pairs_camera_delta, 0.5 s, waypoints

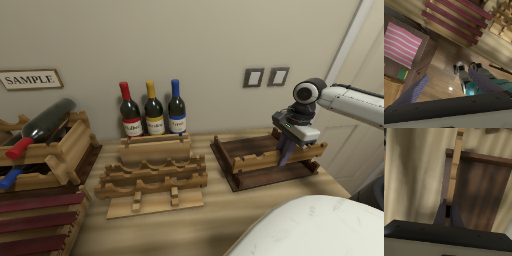R 313 115 580, 0 83 56, -23 -55 80, 12. L -390 188 -5, 0 83 56, 73 -38 56, 128. Base. Head -43 34. Camera 511, 0 -83 -56

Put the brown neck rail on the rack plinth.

R: position x=+0 y=+3 z=+2 rotation rx=+0.3 ry=+0.2 rz=+0.0 grip=-12 | L: position x=+0 y=+0 z=+0 | base forward=+0 left=+0 turn_left=+0.0
